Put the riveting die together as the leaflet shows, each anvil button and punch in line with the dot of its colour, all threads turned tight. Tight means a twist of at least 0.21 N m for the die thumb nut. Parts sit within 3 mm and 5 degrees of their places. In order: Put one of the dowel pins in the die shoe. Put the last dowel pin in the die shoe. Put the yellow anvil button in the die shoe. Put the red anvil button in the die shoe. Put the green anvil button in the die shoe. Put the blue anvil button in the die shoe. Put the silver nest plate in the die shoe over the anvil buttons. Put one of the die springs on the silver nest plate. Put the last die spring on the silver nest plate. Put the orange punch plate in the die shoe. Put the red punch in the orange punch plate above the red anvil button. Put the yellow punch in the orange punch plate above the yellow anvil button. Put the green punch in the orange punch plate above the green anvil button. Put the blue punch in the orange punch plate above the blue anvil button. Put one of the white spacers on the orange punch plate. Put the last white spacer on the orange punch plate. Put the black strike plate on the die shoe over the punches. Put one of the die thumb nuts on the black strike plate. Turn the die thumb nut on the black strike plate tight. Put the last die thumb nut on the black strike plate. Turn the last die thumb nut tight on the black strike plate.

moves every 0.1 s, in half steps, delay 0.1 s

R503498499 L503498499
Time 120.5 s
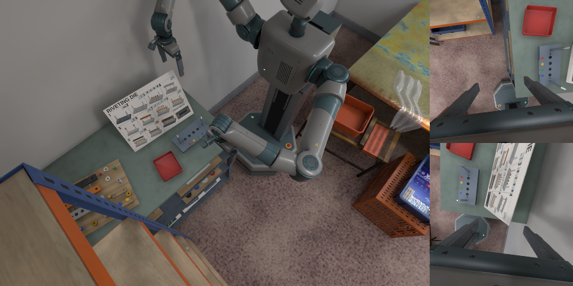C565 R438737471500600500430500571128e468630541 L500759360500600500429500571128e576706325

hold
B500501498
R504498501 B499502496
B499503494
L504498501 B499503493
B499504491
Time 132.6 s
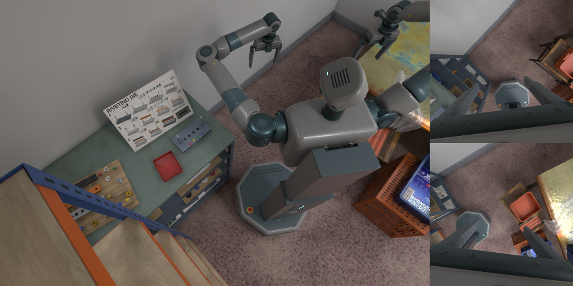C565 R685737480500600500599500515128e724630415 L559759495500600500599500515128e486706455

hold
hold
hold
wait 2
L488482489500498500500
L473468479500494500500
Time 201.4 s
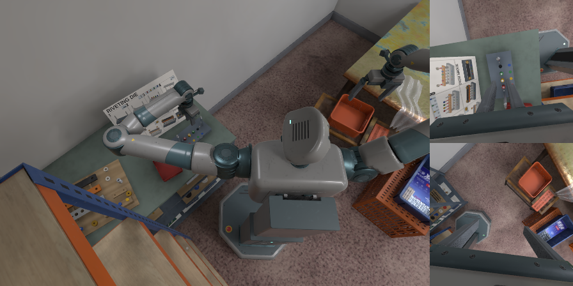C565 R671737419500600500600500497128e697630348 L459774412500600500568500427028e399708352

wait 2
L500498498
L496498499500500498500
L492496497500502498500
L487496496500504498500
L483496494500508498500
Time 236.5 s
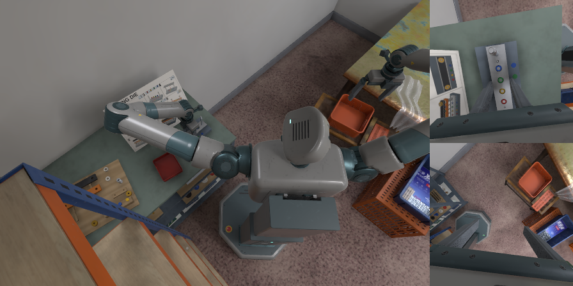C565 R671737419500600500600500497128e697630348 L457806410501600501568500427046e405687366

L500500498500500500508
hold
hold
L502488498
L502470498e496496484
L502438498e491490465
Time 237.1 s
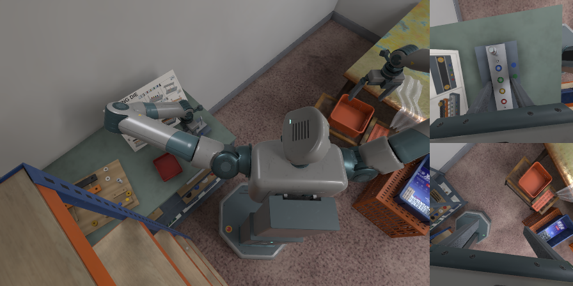C565 R671737419500600500600500497128e697630348 L457806410501600501568500427054e405686365

L500406498e486484447
L500380498e487480439
L500366498e487478437
L493360493498498500500e484506434
L482360486498494502500e475564427
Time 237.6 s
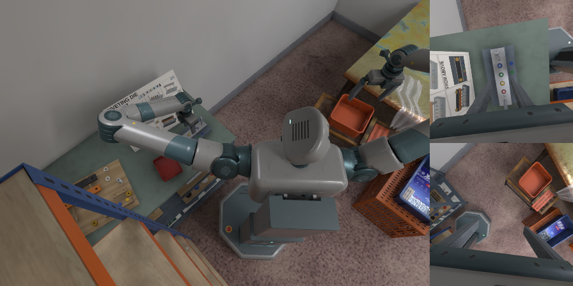C565 R671737419500600500600500497128e697630348 L457788410501600501568500427054e402685354

L462372475496490503500e471626423
L440394464496486503500e478670430
L421418453496480503500e494678442
L403446441494474503500e506664443
L391472433495472505500e513628434
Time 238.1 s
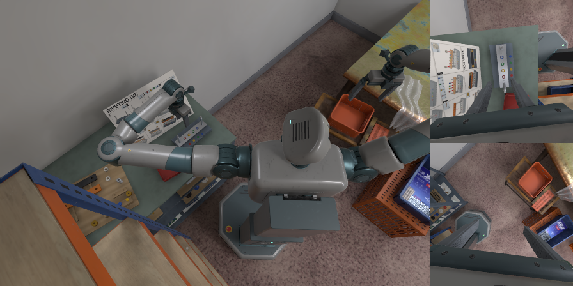C565 R671737419500600500600500497128e697630348 L447763405500600501574500433054e398717337

L397492432493472505500e509574424
L408502436493474505500e505528423
L419506443495478505500e504500427
L415508441495476505500e502490417
L406510435495474505500e508494414
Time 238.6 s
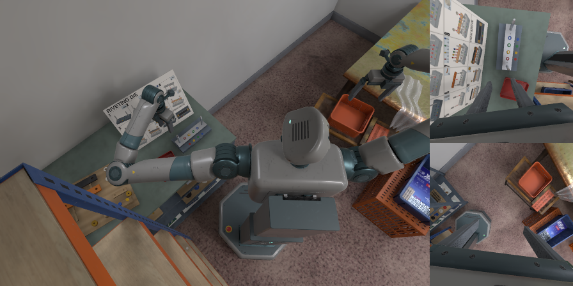C565 R671737419500600500600500497128e697630348 L428761393499600498585499447054e400728321

L394512426495470505500e511492406
L389512417495468505500e516494401
L384514411495468505500e519492404
L384512407495468505500e522494410
L386514407493466505500e521496422
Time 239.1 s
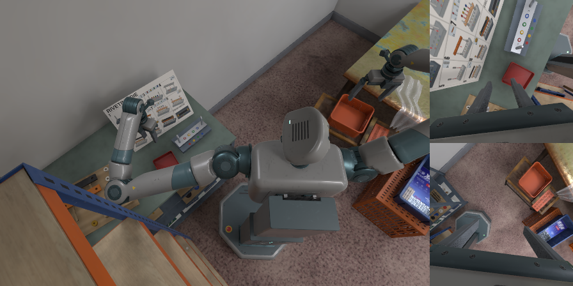C565 R671737419500600500600500497128e697630348 L407764378499600494594499466054e403728301

L387514405492466503500e522496428
L387514403492466503500e521496436
L389514401494466503500e522498440
L393520400494466503500
L397528400494468503500
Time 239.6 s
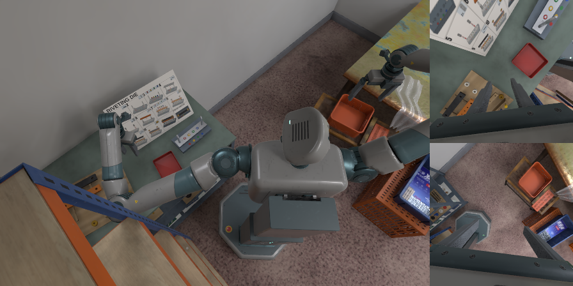C565 R671737419500600500600500497128e697630348 L387767362500600490599499486054e406727290

L404546405494470503500
L412566409494472503500
L426588422494476503500e523548480
L445602437496482503500e522554487
L465600453498488502500e521554491
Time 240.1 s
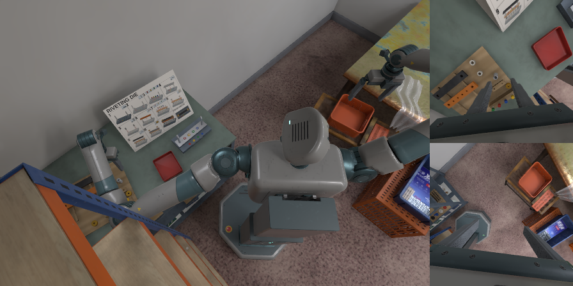C565 R670737419500600500600500497128e697630348 L367777344502599487600499506054e410730283

L503496493500500500500 B500500500
hold
hold
hold
hold
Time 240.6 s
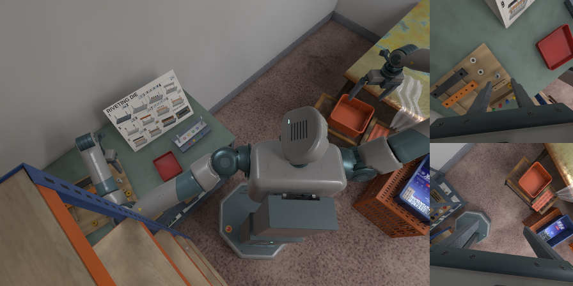C565 R670737419500600500600500497128e697630348 L366779343503599486600498507054e411731283

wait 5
L514492510502500502480
L528488528
L546482554504500501500
L559478574506500501500
L568474591506500501500
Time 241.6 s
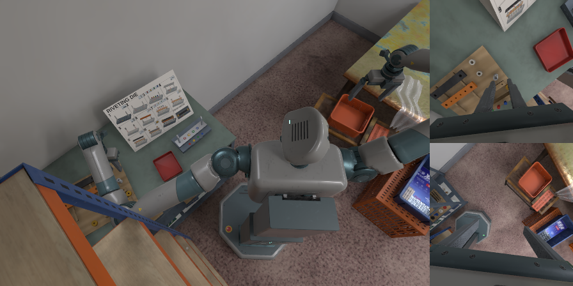C565 R671737419500600500600500497128e697630348 L371777348502599488600499507034e410732285

L573474599506500501500
L575472600508500501500
L577470598508500501500e476486556
L576468596508500501500e476480556
L576470596508500501500
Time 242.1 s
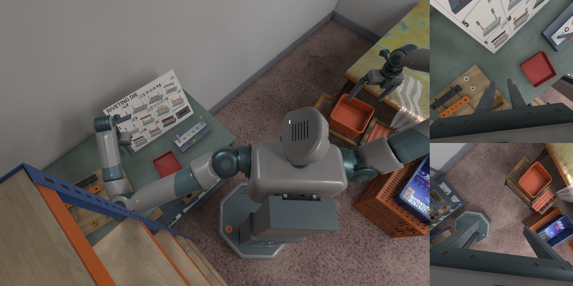C565 R670737419500600500600500497128e697630349 L384773366500600492600500507034e406731294

L577470598508500499500
L577472598508500499500
L574472596508500499500
L569472589508500501500
L557476573
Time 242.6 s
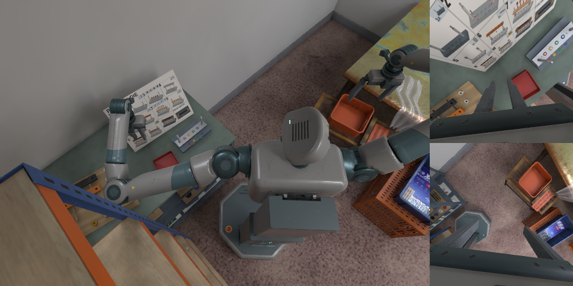C565 R671737419500600500600500497128e697630348 L399767386500600497600501507034e401726308

L544480554506500499500
L527488531504500499500
L514494514
hold
hold
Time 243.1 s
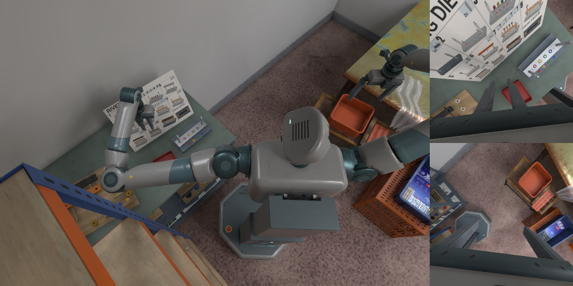C565 R671737419500600500600500497128e697630348 L407764397499600500600501507034e399721317

hold
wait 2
L504498501
L509500507500498500500
L518502514500498498500
L525506521502496498500
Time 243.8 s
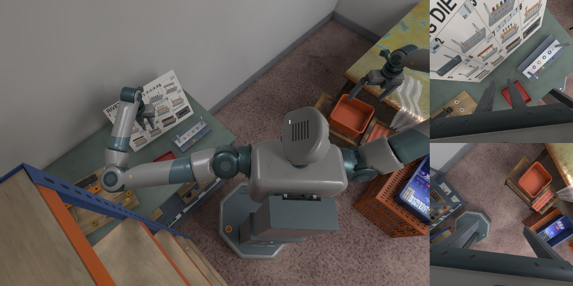C565 R671737419500600500600500497128e697630348 L408764398500600500600500508034e399721317

L533508530501494496500
L540510537501492496500e495486533
L546512540501492494500e496488541
L553514543501490494500e496486545
L557514544501488494500e497482549
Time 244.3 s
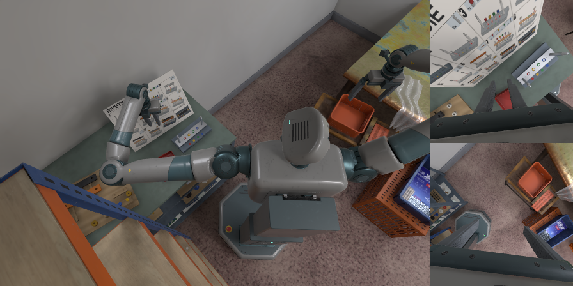C565 R671737419500600500600500497128e697630348 L416767406503600500599497513034e398718324

L561516546499486494500e497476553
L563514544499482494500e498470555
L565514541499480494500e497460551
L562514538497476496500e501454550
L559514532497474496500
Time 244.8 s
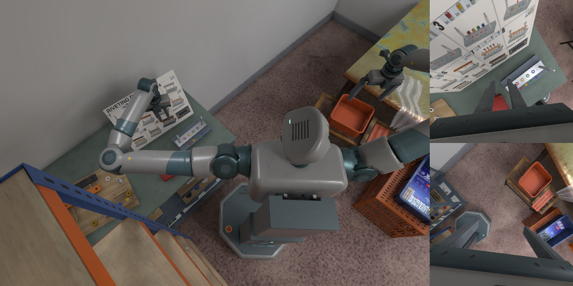C565 R671737419500600500600500497128e697630348 L427770414506600500597494524034e397713333

R502498498 L554512527495472497500
Re499498504 L549512519496468499500e504442544
L540510514496464499500e508434539
L531508508494458501500e507428531
L520506501494454503500e510418529
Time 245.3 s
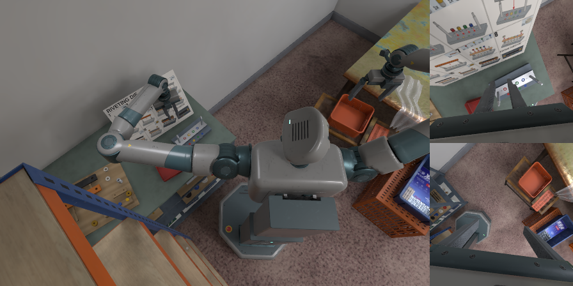C565 R671737419500600500600500497128e697630348 L437773420507600497588495546034e398700344

L509506493494452503500e511420519
L498502488495450505500e512418510
L488500484495448505500e515416508
L479498479495446505500e516416500
L470496474497444507500e517418492
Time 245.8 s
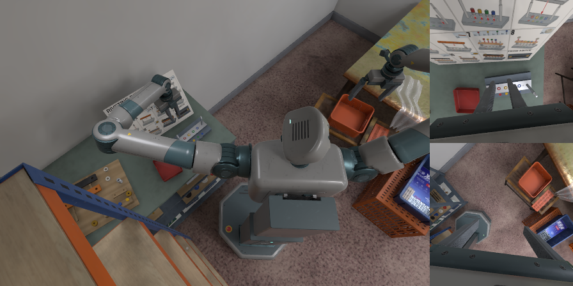C565 R671737419500600500600500497128e697630348 L437775418506600495567500574034e400684346

L463494471499442506500e518422483
L459492466499442506500e519426479
L454490464499444506500e519430475
L452488462499444506500e518436473
L452486462501446506500e518442471
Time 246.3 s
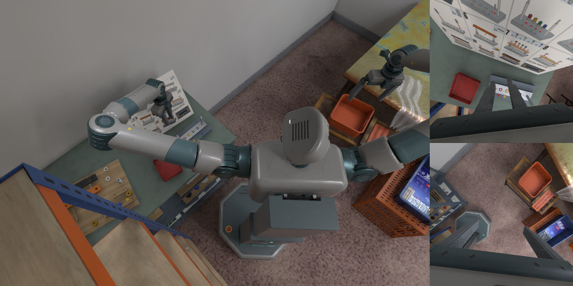C565 R671737419500600500600500497128e697630348 L430774413504600496536503593034e403671343

L454486462501448506500
L456486462503452506500
L458488464503456504500
L463488467503462504500
L467490470503468504500
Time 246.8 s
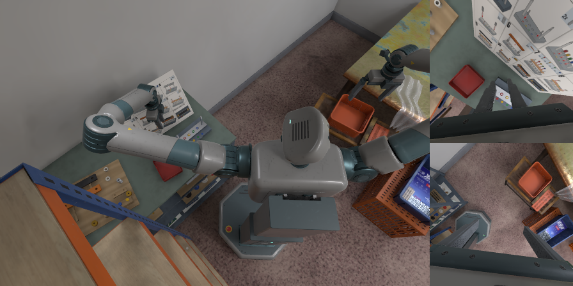C565 R671737419500600500600500497128e697630348 L420771405501600498499502600034e407659334

L474490475503472504500
L481492480502478502500
L486494486502484502500
L492496489
hold
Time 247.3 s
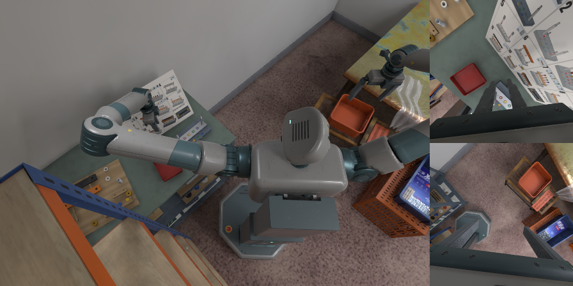C565 R671737419500600500600500497128e697630348 L415770402500600500484500599034e409656331

hold
hold
L492486487
L480476473
L456476446
L436486422
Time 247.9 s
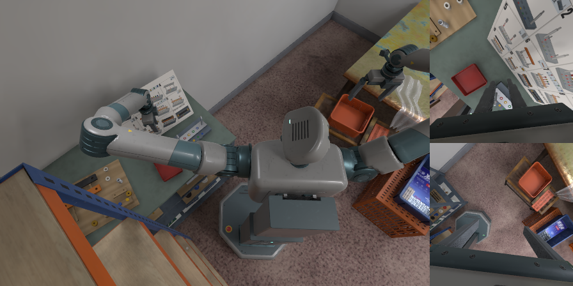C565 R671737419500600500600500497128e697630348 L413768399500600500484500599034e410653327

L421504402500502500500
L414520393
L411530389498502500500
L409536390498502500500
L409538390
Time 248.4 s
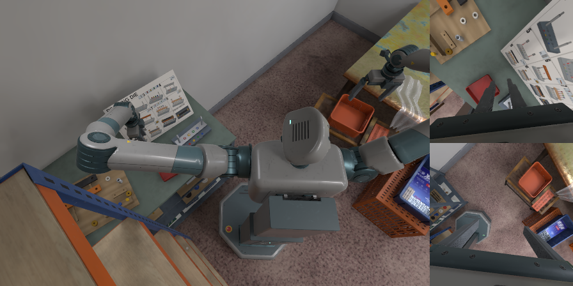C565 R671737419500600500600500497128e697630348 L399770382500600501485499599034e412652315

L409538390
L411538389498502500500
L411538389
L411542389
L414548393498502502500
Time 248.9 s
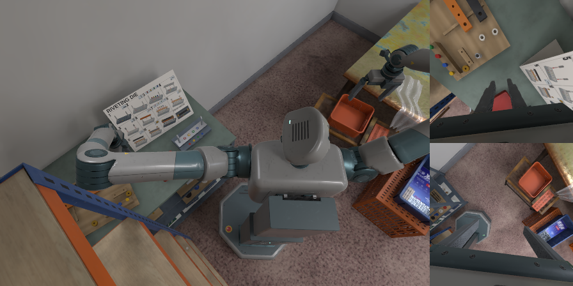C565 R671737419500600500600500497128e697630348 L381778361501600500486500599034e412656304

L419556400
L429560411
L448556433
L467548456
L484532476
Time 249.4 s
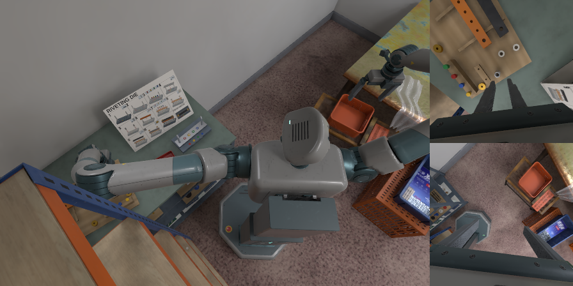C565 R671737419500600500600500497128e697630349 L365789342501600500487500599034e410665298

hold
hold
L502498498
hold
hold
hold
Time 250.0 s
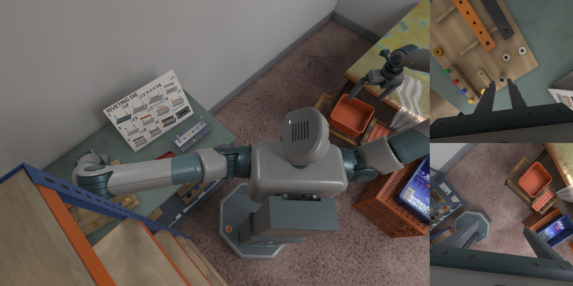C565 R671737419500600500600500497128e697630349 L363794339500600499487501599034e408668298

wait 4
L502512500502502500500
L502530502
L502548502
L502554500
L502550498
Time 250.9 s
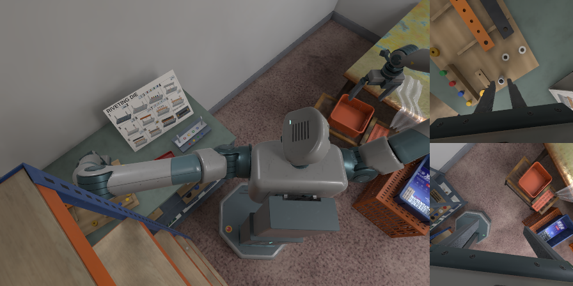C565 R671737419500600500600500497128e697630349 L363799339500600500488500599034e407672300

L502538500
L502522498
hold
hold
hold
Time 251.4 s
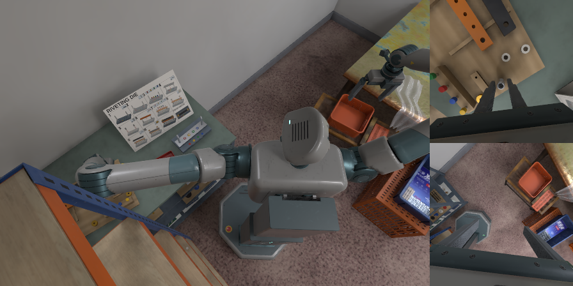C565 R671737419500600500600500497128e697630349 L363805340500600500488500599034e405675301

hold
hold
hold
L502498498500500500466
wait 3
L502488500
L502470500
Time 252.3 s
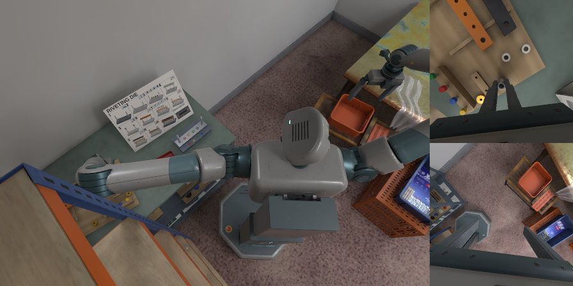C565 R671737419500600500600500497128e697630349 L363805339500600500488500599020e405675302

L518448510500502500500
L540432525502506500500
L567424545502510500500
L587428558500514500500
L600436566500516500500
